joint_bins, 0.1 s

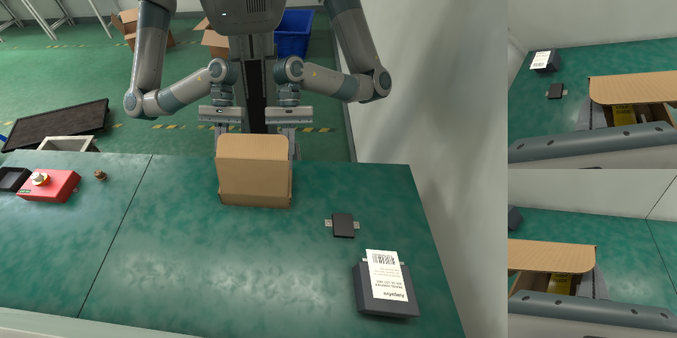R joints 43 21 -66 126 6 -112 77, 578 -79 964, 67 -10 -74, -17 -99 -2, 2. L joints 35 28 -54 128 11 -99 60, 597 123 965, 68 -3 -74, -2 -100 2, 2. Torso joints 807. Base. Camera 1003 78 1521, -58 -8 -81, -2 100 -8

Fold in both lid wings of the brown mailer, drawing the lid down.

124 129 118 131 109 130 134 0 120 132 122 133 108 138 133 0 128 128 128 128
